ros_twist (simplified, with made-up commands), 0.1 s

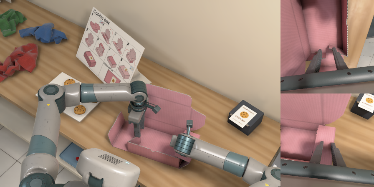R 622 -113 90, 56 3 -83, -2 -100 -5, 28. L 641 120 79, 0 0 -100, -100 1 0, 38. Base. Camera -402 -285 1581, 62 24 -75, 34 -94 -2

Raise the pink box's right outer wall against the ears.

right_twist: {linear: {x: 0.000, y: -0.004, z: -0.001}, angular: {x: 0.00, y: 0.00, z: 0.00}}
right_gripper: {position: 0.029}
left_twist: {linear: {x: 0.002, y: 0.032, z: 0.033}, angular: {x: 0.00, y: 0.02, z: -0.05}}
left_gripper: {position: 0.039}
cmd_vel: {linear: {x: 0.000, y: 0.000}, angular: {z: 0.00}}
